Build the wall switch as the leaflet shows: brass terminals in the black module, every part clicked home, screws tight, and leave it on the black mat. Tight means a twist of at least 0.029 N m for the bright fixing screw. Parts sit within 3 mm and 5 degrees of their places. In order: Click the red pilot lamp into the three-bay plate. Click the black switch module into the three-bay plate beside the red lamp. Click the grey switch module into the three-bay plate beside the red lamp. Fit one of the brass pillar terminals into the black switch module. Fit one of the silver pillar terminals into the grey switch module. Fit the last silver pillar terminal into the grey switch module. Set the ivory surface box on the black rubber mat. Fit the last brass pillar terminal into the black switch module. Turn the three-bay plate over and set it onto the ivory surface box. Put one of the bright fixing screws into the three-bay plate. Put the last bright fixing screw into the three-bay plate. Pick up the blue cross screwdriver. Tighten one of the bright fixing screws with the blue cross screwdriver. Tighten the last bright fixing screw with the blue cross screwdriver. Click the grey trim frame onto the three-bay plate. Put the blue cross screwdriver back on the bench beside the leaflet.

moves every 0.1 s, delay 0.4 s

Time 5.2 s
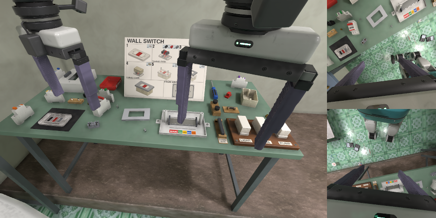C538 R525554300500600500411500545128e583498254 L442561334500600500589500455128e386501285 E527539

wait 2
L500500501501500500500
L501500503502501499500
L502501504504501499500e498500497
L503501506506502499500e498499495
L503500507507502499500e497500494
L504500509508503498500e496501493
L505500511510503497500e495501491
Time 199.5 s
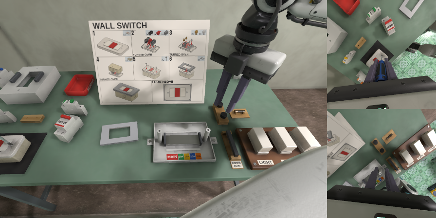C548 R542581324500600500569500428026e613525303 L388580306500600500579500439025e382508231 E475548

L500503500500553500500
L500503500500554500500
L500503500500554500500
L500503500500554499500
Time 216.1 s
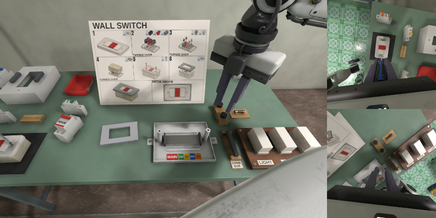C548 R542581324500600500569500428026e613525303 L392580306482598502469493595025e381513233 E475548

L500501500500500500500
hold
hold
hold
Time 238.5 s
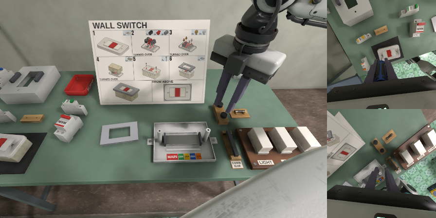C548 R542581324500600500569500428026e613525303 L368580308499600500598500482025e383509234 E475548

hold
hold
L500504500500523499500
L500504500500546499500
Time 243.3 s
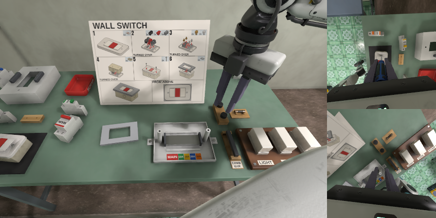C548 R542581324500600500569500428026e613525303 L368579308500600500466500594025e380517234 E475548

L500500500500445500500e502494501
L500500501500445500500
L500500500500446500500
L500500500500446500500
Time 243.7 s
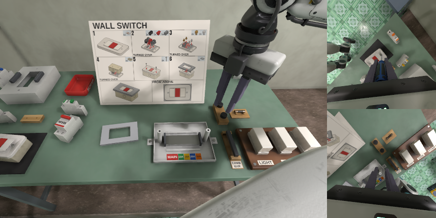C548 R542581324500600500569500428026e613525303 L368579308500600500408500540025e380517234 E475548

L500500500500446500500
L500500500500446500500
L500500500500445500500e502494500
L500500500500445500500
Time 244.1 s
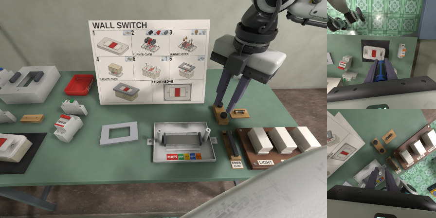C548 R542581324500600500569500428026e613525303 L368579308500600500408500460025e381515234 E475548

L500499500500446500500
L500500500500446499500
L500500500500446499500
L500500500500446500500
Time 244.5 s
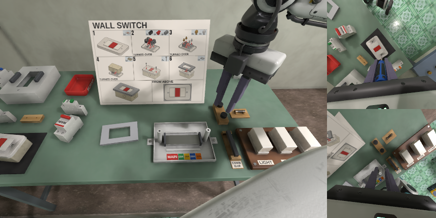C548 R542581324500600500569500428026e613525303 L368579308500600500468500405025e381513234 E475548

L500499500499446500500e504493501
L500500499499445500500
L500500500500445500500
L501500500500450500500
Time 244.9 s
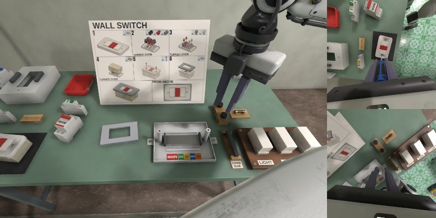C548 R542581324500600500569500428026e613525303 L368579308500600500547500412025e382512234 E475548

L500503500500469500500
L500506500500489500500
L500505500
hold
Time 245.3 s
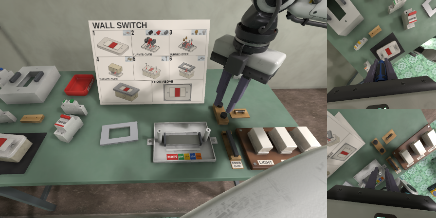C548 R542581324500600500569500428026e613525303 L368579308500600500596500472025e383509234 E475548

hold
L500504500500523500500
L500504500500546500500
L500504500500554500500
L499504500500555499500e498504499
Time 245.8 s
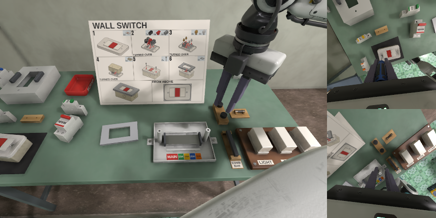C548 R542581324500600500569500428026e613525303 L368580308500600500598500482025e383509234 E475548

L499504500500556499500
L500504500500556500500
L500504500501555500500
L500504500501555500500
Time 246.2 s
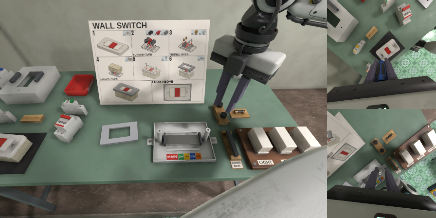C548 R542581324500600500569500428026e613525303 L368580308500600500561500421025e382511234 E475548

L499504501500556500500
L500504501500556500500
L500504501501555499500
L500504501501555499500e498504498
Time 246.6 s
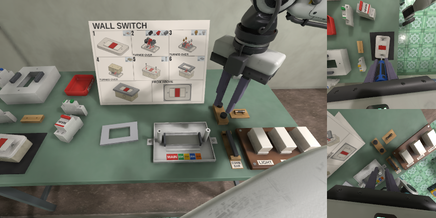C548 R542581324500600500569500428026e613525303 L368581308500600500483500401025e381513234 E475548

L500504501501556500500e499501499
L500504501501556500500
L500504501500556500500
L500504501500555499500
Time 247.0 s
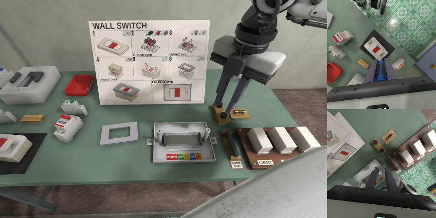C548 R542581324500600500569500428026e613525303 L368581308500600500423500437025e381515234 E475548

L500504501501555499500
L500504501501556499500
L499504499500556500500
L499504499500555500500
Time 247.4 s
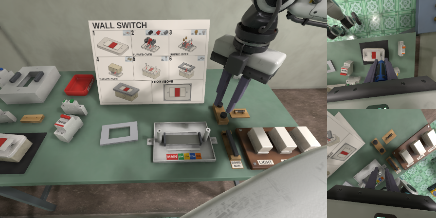C548 R542581324500600500569500428026e613525303 L368580308499600499401499514025e380516234 E475548

L499504499500555500500e499501500
L499504500500556500500
L499504500500556501500
L499504501500555501500
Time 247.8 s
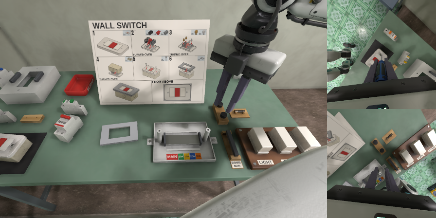C548 R542581324500600500569500428026e613525303 L368580308500600500452500588025e379518234 E475548

L499504501500555500500
L499504501501556500500
L499504501501556500500
L499504501501552500500e499501498
